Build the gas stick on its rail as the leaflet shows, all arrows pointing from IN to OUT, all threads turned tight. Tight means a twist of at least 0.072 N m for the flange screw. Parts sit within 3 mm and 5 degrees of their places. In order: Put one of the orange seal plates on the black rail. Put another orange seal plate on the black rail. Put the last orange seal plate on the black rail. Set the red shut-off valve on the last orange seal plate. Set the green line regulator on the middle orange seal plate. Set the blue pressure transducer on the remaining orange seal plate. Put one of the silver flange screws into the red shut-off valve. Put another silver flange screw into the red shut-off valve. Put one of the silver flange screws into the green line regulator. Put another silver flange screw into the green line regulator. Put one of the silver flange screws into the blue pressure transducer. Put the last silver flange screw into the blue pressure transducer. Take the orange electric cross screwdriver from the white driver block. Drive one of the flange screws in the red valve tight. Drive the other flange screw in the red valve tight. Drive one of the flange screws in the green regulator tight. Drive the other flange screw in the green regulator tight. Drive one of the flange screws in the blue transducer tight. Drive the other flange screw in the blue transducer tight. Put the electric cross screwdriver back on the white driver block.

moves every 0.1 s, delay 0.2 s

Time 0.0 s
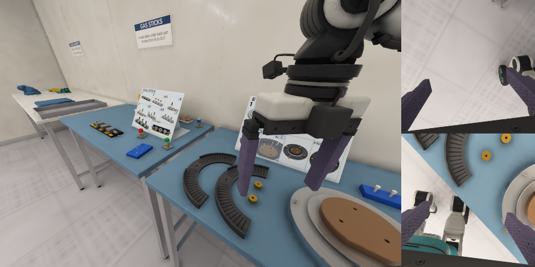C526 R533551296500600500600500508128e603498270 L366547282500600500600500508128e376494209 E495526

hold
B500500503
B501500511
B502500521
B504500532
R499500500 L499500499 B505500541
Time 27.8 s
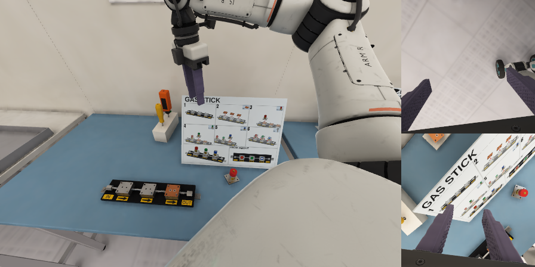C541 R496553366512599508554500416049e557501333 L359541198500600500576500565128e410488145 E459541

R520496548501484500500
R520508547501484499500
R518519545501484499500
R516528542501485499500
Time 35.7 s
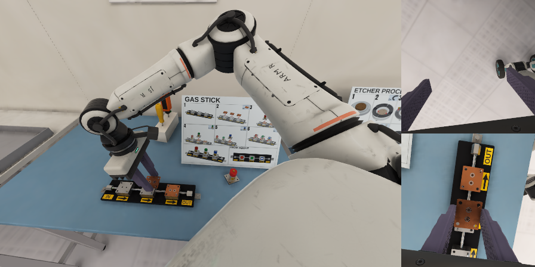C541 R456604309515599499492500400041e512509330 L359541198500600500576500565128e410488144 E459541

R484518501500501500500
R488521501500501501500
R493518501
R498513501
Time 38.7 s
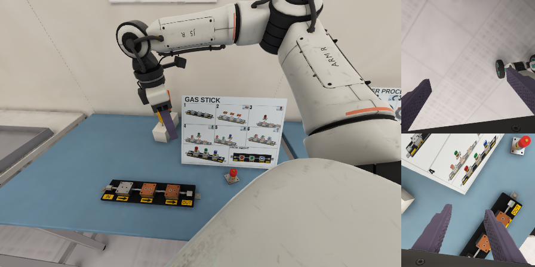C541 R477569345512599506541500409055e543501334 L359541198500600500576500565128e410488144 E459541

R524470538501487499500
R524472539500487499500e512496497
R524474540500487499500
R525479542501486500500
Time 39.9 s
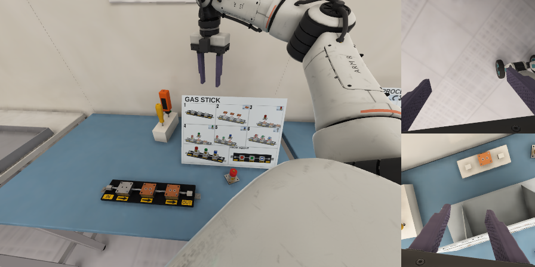C541 R513558398506599512590500456059e559508336 L359541198500600500576500565128e410488144 E459541

R520543526501486500500
R519543523501488499500
R518543521501490500500
R517542517501491500500
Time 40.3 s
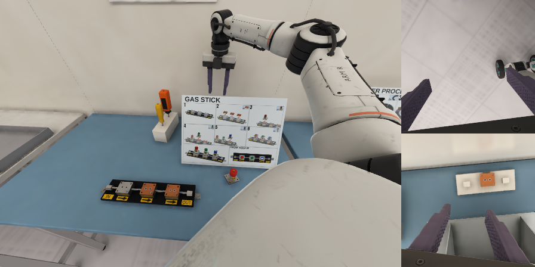C541 R521574408504599513596500473059e561517338 L359541198500600500576500565128e410488144 E459541

R517540514500492500500
R517538512500494500500
R516537509501496500500
R515536506501497500500
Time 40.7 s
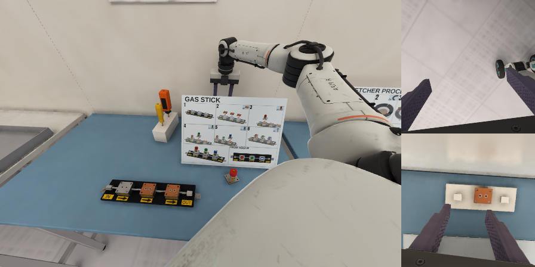C541 R529593415502599513599500486059e562525340 L359541198500600500576500565128e410488145 E459541

R514534505
R512529503500499500500
R509523501
R506514501
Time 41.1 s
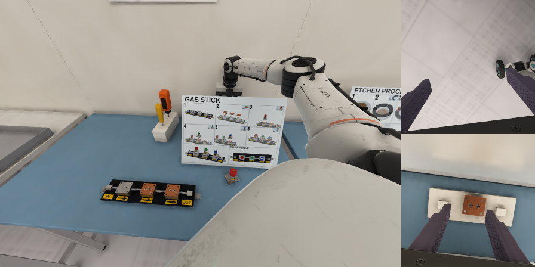C541 R536608418502599513599500490059e564532340 L359541198500600500576500565128e410488145 E459541

R503506501
hold
hold
hold
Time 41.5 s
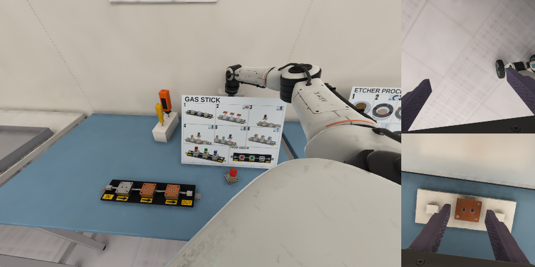C541 R538614418502599514600500490059e564534340 L359541198500600500576500565128e410488145 E459541

R500507500
R500513500
R499513500
R499510500
R500509500
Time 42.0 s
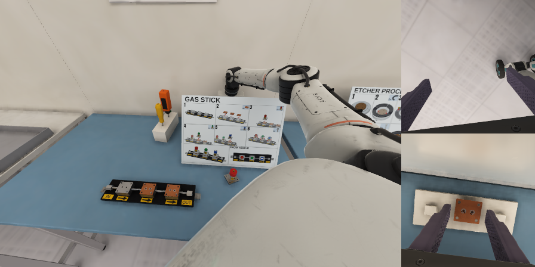C541 R538617418502599513600500490059e563535341 L359541198500600500576500565128e410488145 E459541

R500508500e500500501
Re500499500
R500501500
hold
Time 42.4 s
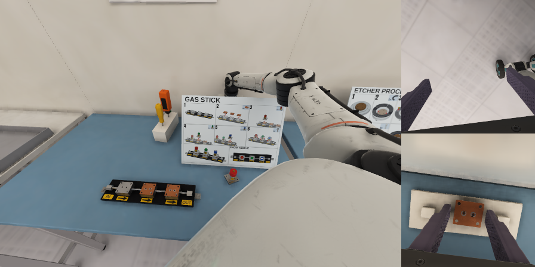C541 R538622418502599514600500490059e563537341 L359542198500600500576500565128e410488144 E459541

R500500500500500500485
hold
hold
hold
hold
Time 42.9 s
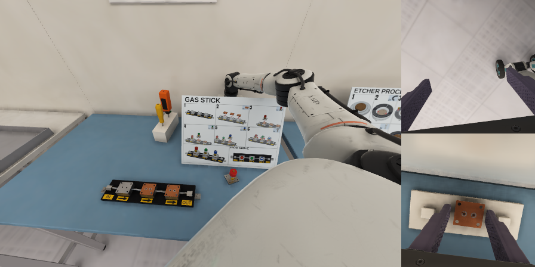C541 R538622418502599514600500490055e563537341 L359542198500600500576500565128e410488144 E459541

hold
R500500500500500500495
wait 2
R499491500
R497481500
R491473500
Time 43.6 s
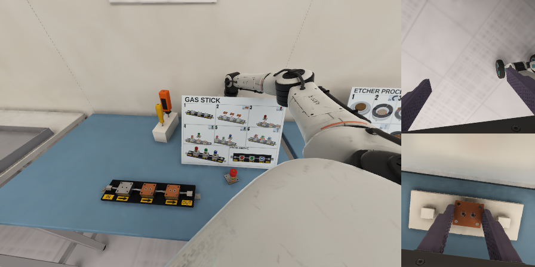C541 R537620418502599514600500490047e563536341 L359542198500600500576500565128e410488144 E459541

R485469500
R481466499500500500500
R480465496
R478463493
